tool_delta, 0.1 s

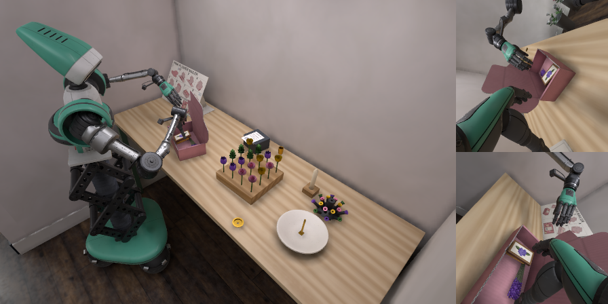R -267 885 1254, 15 98 10, -37 -4 93, 96, tips 15 -12 123, 21 106 124, 4 106 125, -13 106 121, -28 104 103. L -344 854 1528, 51 85 14, -39 8 92, 96, tips 16 13 123, 22 -105 124, 4 -106 126, -13 -107 122, -28 -104 102. Base. Camera 1026, 0 64 77, 100 1 0

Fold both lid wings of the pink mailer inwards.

R498446488497493501500t500501500i500499500m500499500r500500500l500501500 L489511505500492501500t500500501i500501501m500500500r500500500l500499500 B500500500
